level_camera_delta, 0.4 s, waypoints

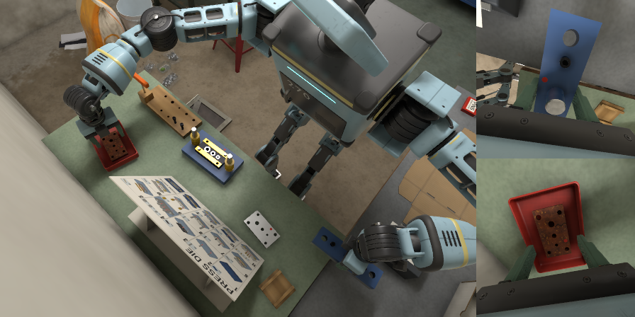R -405 871 502, 1 100 1, 84 -1 55, 74. L 349 853 114, -1 100 0, -63 -1 -77, 56. Base. Camera 938, 4 89 45, 100 -4 0

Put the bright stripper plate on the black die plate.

R557455485500498500504 L500491501500500500490
